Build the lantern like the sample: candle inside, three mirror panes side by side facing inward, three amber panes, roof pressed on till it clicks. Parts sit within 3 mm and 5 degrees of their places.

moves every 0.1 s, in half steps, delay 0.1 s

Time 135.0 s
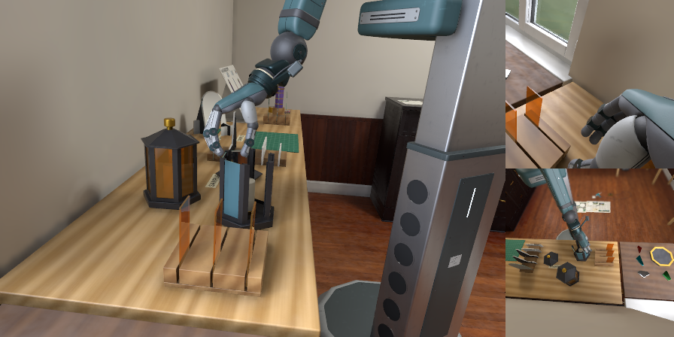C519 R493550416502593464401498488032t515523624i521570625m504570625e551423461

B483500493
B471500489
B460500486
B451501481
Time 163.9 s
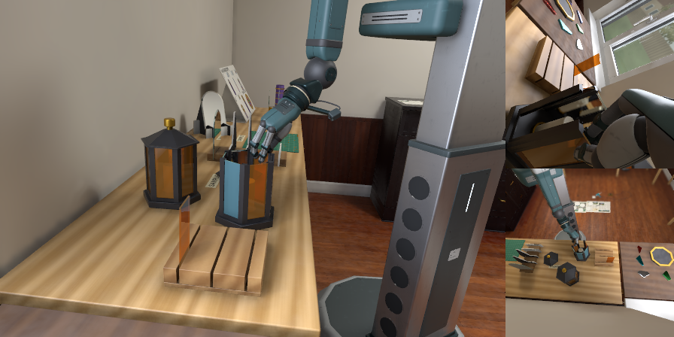C519 R508561444465593512440487421000t516540623i522551626m505552625e552427469

R501492501t500496500i499504500m500504500
R500472503t500491499i500513499m500511499
R496450499499502499500t499483500i500523499m500517500
R483444480493508493500t499488500i499522498
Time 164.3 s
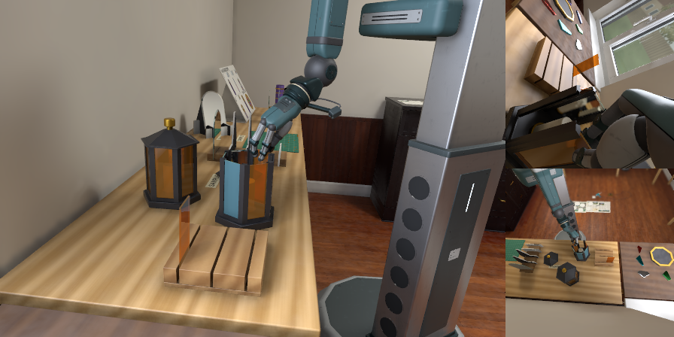C519 R508559444465593512440488421006t516535624i522554627m505557625e552424470

R468452459486516486500i499510499m499508500
R454472444480522483500t500499501i499500500m499502500
R447490437479524481500
R447500434478524480500i500498500
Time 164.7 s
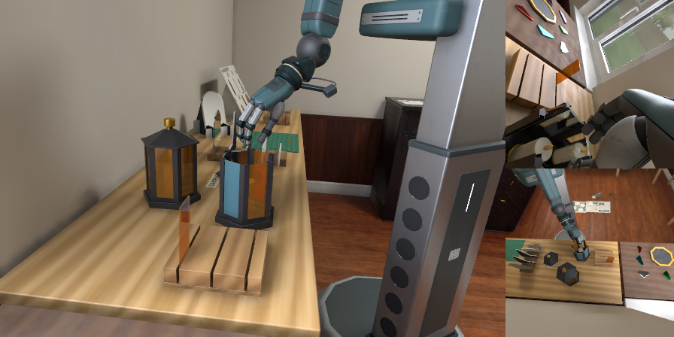C519 R503549437474596506432486428033t515523624i521572625m504571625e555417470

R448500433478526480500t500501500
R450502434478526480500
R447502434479526481500
R448502436479526481500
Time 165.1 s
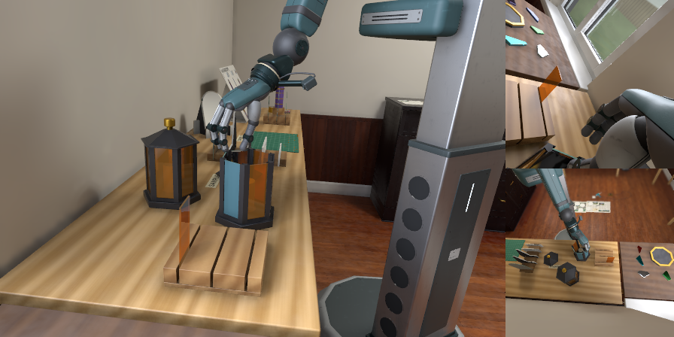C519 R492550422489599494418487445032t515523625i521571625m504570625e554423467

R448502436479526481500
R450502437479526481500
R452502443480526483500
R462502453485520487500
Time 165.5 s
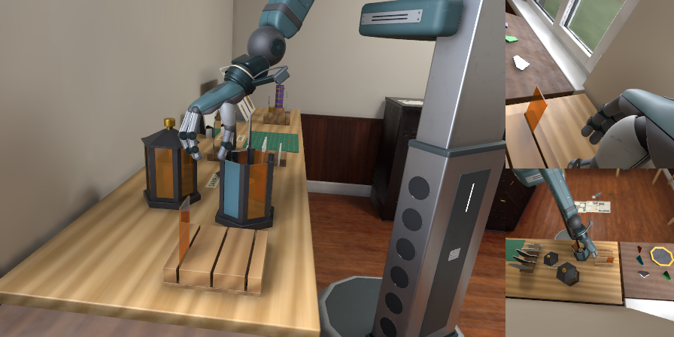C519 R481550408501598480407493463032t515523625i521570625m504570625e553434465

R473500467489514491500
R486498483493508496500
hold
R500500500
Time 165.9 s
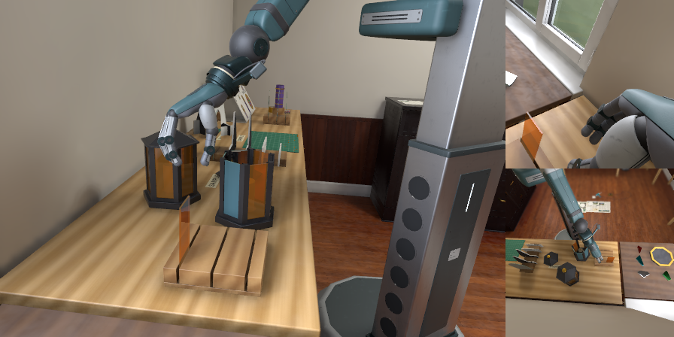C519 R475550400506596472403498475032t515523625i521570625m504570625e553442463

hold
hold
B495500497
B485500491
B473500484
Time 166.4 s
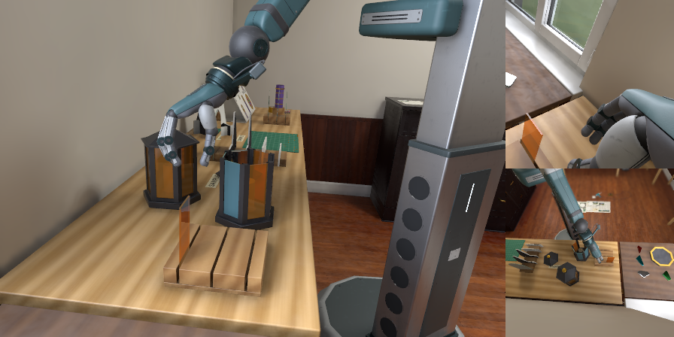C519 R475550400505596471403498475032t515523625i521570625m504570625e553442463

B463501478
R501500499 B454501473
B446501469
B439502465
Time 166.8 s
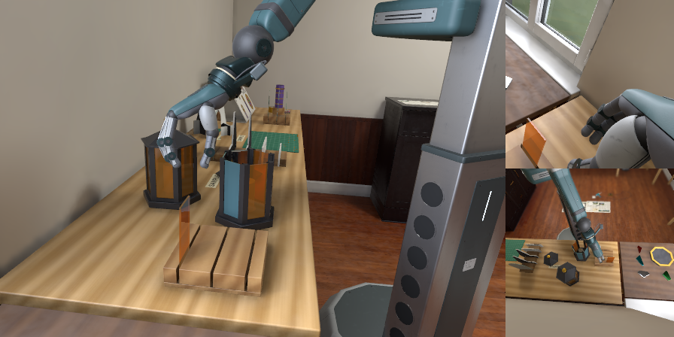C519 R476550397503596471402498481032t515523625i521570625m504570625e557442455

R501500499 B435502460
B432502459
B431503459
B432503459
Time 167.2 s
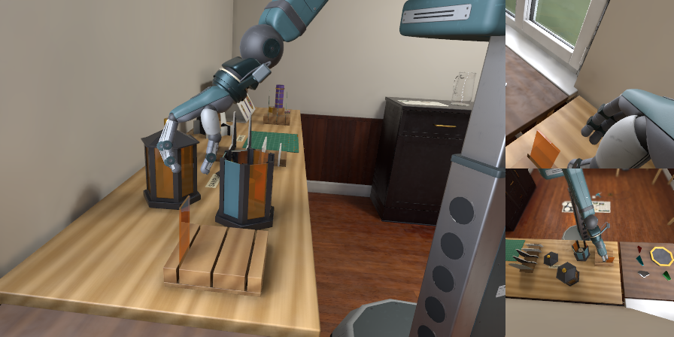C519 R477550390500596471400498492032t515523625i521570625m504570625e564442439

B435502462
B440502466
B446502467
B454501473
